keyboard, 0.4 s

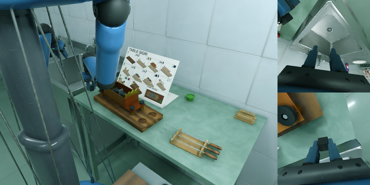R -318 643 1146, -10 98 18, -86 1 -50, 27. L -474 430 1167, 7 82 57, -99 0 13, 36. Base. Camera 704, 0 51 86, 100 0 0

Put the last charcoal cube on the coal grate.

R> d32 r81 s22 i8 e2 l2 x4
